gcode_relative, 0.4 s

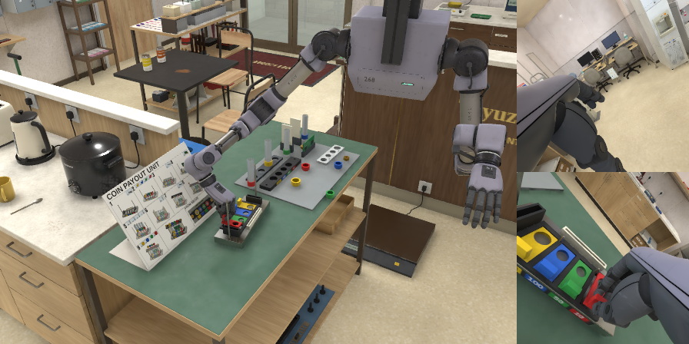R 373 -488 74, 13 -1 -99, -4 100 -1, 4, tips 15 37 124, 21 57 125, 5 56 125, -12 43 56, -28 41 51. L 471 293 367, 34 -3 -94, -94 -3 -33, 96, tips 15 12 123, 26 -105 124, 5 -106 125, -16 -106 122, -40 -102 103. Base. Camera 1554 185 1116, -77 -35 -53, -40 92 -3

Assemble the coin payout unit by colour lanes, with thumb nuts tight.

T1 G91 G1 X-0.2 Y-0.4 Z-5.6 A0.0 B0.0 C0.0 S0.0
